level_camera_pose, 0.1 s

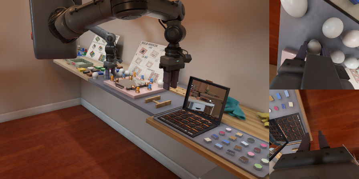R 158 301 916, 0 100 0, -80 0 -60, 30. L -161 517 1724, 0 100 0, 60 0 80, 46. Base. Camera 543, 2 33 94, 100 -5 0
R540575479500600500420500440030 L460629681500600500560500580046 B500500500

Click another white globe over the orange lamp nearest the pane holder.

L460628681500600500560500580037
